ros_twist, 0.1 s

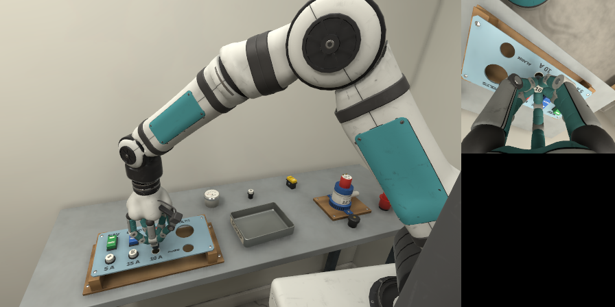R 371 456 100, 1 0 -100, 21 98 1, 13, tips 0 -13 146, 13 -4 146, 9 12 146, -9 12 146, -13 -5 146. Base. Camera -136 349 590, 88 -15 -46, -15 -99 2

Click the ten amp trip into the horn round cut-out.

twist: {linear: {x: -0.002, y: -0.002, z: -0.004}, angular: {x: 0.00, y: 0.00, z: 0.00}}
gripper: {position: 0.001}
thumb: {thumb_x: 0.000, thumb_y: 0.000, thumb_z: 0.000}
index: {index_x: 0.000, index_y: 0.000, index_z: 0.000}
middle: {middle_x: 0.000, middle_y: 0.000, middle_z: 0.000}
ring: {ring_x: 0.000, ring_y: 0.000, ring_z: 0.000}
little: {little_x: 0.000, little_y: 0.000, little_z: 0.000}
cmd_vel: {linear: {x: 0.000, y: 0.000}, angular: {z: 0.00}}
